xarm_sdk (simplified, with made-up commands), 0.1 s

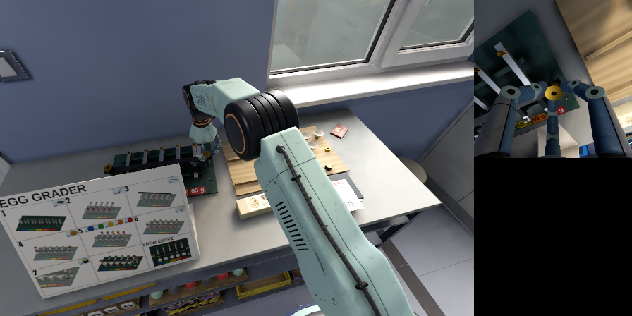R 640 151 79, -1 0 -100, -89 -46 0, 22, tips 0 -18 145, 17 11 145, -17 9 146. Base. Head -15 48. Camera 45 190 704, 65 -17 -74, -26 -97 0
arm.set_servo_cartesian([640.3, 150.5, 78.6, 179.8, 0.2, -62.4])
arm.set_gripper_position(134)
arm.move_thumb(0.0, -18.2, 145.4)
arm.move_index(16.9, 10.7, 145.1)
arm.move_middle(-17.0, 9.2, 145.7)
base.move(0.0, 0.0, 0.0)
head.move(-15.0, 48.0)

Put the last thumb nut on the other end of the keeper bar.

arm.set_servo_cartesian([640.9, 149.3, 78.5, 179.7, 0.3, -62.6])
arm.set_gripper_position(45)
arm.move_thumb(1.0, -4.7, 138.9)
arm.move_index(-0.6, -0.4, 135.0)
arm.move_middle(0.5, 0.9, 136.2)
base.move(0.0, 0.1, 0.0)
